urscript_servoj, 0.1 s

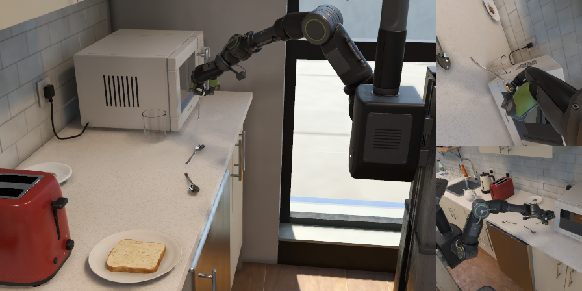R joints 151 2 -28 89 -125 27 95, 593 -338 145, 18 -33 -93, 96 28 9, 2, tips 19 36 97, 22 58 95, 7 51 63, -12 47 56, -25 45 52. Torso joints 749. Camera 236 1319 683, 16 -91 -39, -98 -17 -1
servoj([2.6353, 0.0274, -0.4967, 1.5513, -2.1893, 0.4673, 1.6551])
rq_move(249)
set_thumb([0.019, 0.036, 0.097])
set_index([0.022, 0.058, 0.095])
set_middle([0.007, 0.051, 0.063])
set_ring([-0.012, 0.047, 0.056])
set_little([-0.025, 0.045, 0.052])
set_torso([0.749])

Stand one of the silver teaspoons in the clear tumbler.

servoj([2.7271, -0.1221, -0.4452, 1.6462, -2.2290, 0.4008, 1.6649])
rq_move(254)
set_thumb([0.019, 0.040, 0.095])
set_index([0.022, 0.056, 0.094])
set_middle([0.007, 0.050, 0.063])
